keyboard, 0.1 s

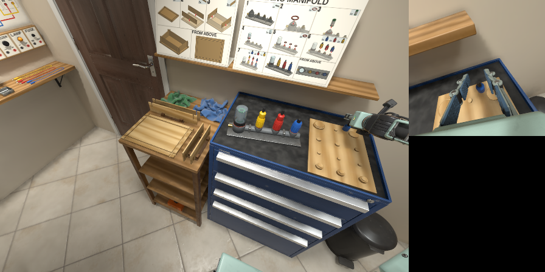R 677 525 611, 41 52 75, 88 0 -48, 44. Base. Camera 608, 0 72 69, 100 0 0

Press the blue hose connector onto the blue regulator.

> a1 f8
